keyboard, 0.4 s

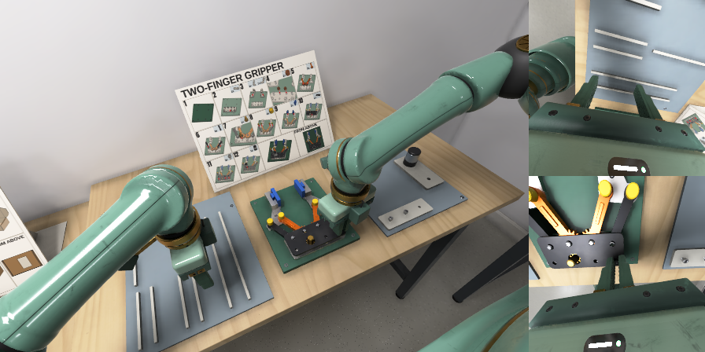R 122 510 313, 0 100 0, 84 0 54, 9. L -166 456 213, -1 100 0, -38 0 92, 64. Base. Camera 556, -7 72 69, 99 10 0

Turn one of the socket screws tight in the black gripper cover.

R> a1 e44 z14
